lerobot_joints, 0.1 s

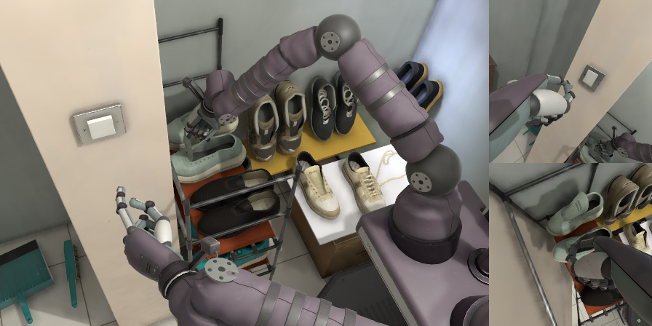R joints 65 40 19 96 -53 21 139, 489 -679 237, 70 20 -69, -53 -51 -68, 0, tips 35 89 106, 29 118 140, 6 32 67, -9 29 61, -21 30 56. L joints -9 51 37 59 19 39 -1, 651 -239 676, -39 -81 -44, -86 49 -13, 0, tips 34 -89 105, 30 -118 140, 5 -32 67, -9 -29 61, -21 -30 56. Torso joints 469. Camera 726 224 1500, -25 -51 -83, -93 37 6
{"right_j1.pos": 64.7, "right_j2.pos": 39.8, "right_j3.pos": 18.8, "right_j4.pos": 95.8, "right_j5.pos": -52.7, "right_j6.pos": 21.3, "right_j7.pos": 138.8, "right_grip.pos": 0, "right_thumb_x.pos": 34.6, "right_thumb_y.pos": 88.7, "right_thumb_z.pos": 105.6, "right_index_x.pos": 29.4, "right_index_y.pos": 117.9, "right_index_z.pos": 140.3, "right_middle_x.pos": 5.6, "right_middle_y.pos": 31.6, "right_middle_z.pos": 67.2, "right_ring_x.pos": -8.8, "right_ring_y.pos": 29.0, "right_ring_z.pos": 61.4, "right_little_x.pos": -21.3, "right_little_y.pos": 30.3, "right_little_z.pos": 56.5, "left_j1.pos": -8.7, "left_j2.pos": 51.4, "left_j3.pos": 37.3, "left_j4.pos": 59.1, "left_j5.pos": 19.4, "left_j6.pos": 38.6, "left_j7.pos": -0.7, "left_grip.pos": 0, "left_thumb_x.pos": 34.2, "left_thumb_y.pos": -88.5, "left_thumb_z.pos": 105.0, "left_index_x.pos": 29.8, "left_index_y.pos": -117.7, "left_index_z.pos": 140.1, "left_middle_x.pos": 5.5, "left_middle_y.pos": -31.6, "left_middle_z.pos": 67.3, "left_ring_x.pos": -8.9, "left_ring_y.pos": -29.5, "left_ring_z.pos": 60.9, "left_little_x.pos": -21.3, "left_little_y.pos": -30.3, "left_little_z.pos": 56.5, "t1.pos": 468.9}

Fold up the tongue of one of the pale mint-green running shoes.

{"right_j1.pos": 64.6, "right_j2.pos": 39.8, "right_j3.pos": 18.7, "right_j4.pos": 95.9, "right_j5.pos": -52.7, "right_j6.pos": 21.2, "right_j7.pos": 138.9, "right_grip.pos": 0, "right_thumb_x.pos": 34.6, "right_thumb_y.pos": 88.6, "right_thumb_z.pos": 105.6, "right_index_x.pos": 29.5, "right_index_y.pos": 117.5, "right_index_z.pos": 140.5, "right_middle_x.pos": 5.6, "right_middle_y.pos": 31.6, "right_middle_z.pos": 67.3, "right_ring_x.pos": -8.8, "right_ring_y.pos": 28.5, "right_ring_z.pos": 62.1, "right_little_x.pos": -21.2, "right_little_y.pos": 30.5, "right_little_z.pos": 57.1, "left_j1.pos": -8.6, "left_j2.pos": 51.2, "left_j3.pos": 37.3, "left_j4.pos": 59.4, "left_j5.pos": 19.5, "left_j6.pos": 38.5, "left_j7.pos": -0.7, "left_grip.pos": 0, "left_thumb_x.pos": 34.4, "left_thumb_y.pos": -88.3, "left_thumb_z.pos": 105.9, "left_index_x.pos": 29.8, "left_index_y.pos": -117.9, "left_index_z.pos": 139.6, "left_middle_x.pos": 5.5, "left_middle_y.pos": -31.6, "left_middle_z.pos": 67.4, "left_ring_x.pos": -8.8, "left_ring_y.pos": -29.3, "left_ring_z.pos": 61.1, "left_little_x.pos": -21.2, "left_little_y.pos": -30.5, "left_little_z.pos": 57.1, "t1.pos": 468.9}
